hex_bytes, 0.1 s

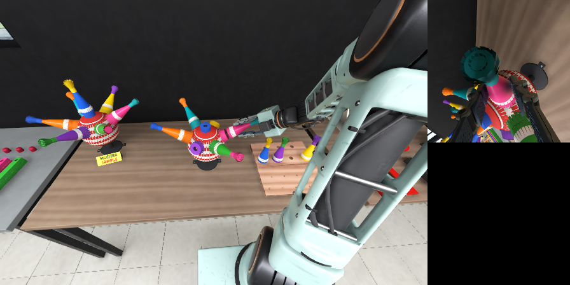R 117 450 527, -61 63 48, 43 77 -47, 41. Base. Camera 661, 0 71 70, 100 0 0

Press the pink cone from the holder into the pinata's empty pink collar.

7D980183A800800800B7E800800800
